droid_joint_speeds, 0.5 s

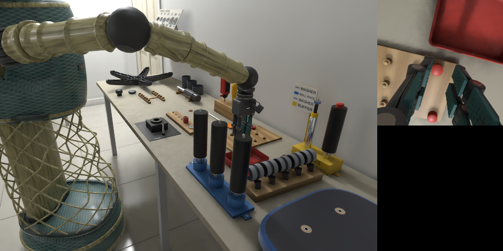R joints 101 25 55 72 110 66 100, 913 -164 87, -1 -1 -100, -87 -49 1, 31. Torso joints 599. Base. Camera 755 -1142 561, -6 91 -42, 100 6 0

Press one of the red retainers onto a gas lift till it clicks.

[-0.07, -0.05, 0.00, -0.05, 0.00, -0.04, 0.01, 0.72, 0.000, 0.000, 0.000, 0.000]
